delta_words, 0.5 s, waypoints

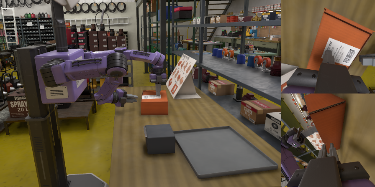R -48 415 1306, 86 22 46, -25 97 1, 14. L 95 392 1318, 0 99 -10, -99 -1 -13, 0. Base. Camera 486, -1 28 96, 100 3 0

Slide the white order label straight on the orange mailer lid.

R right 2 down 1 tipaway 0 L right 12 down 6 tipaway 0 open 1 B500500500
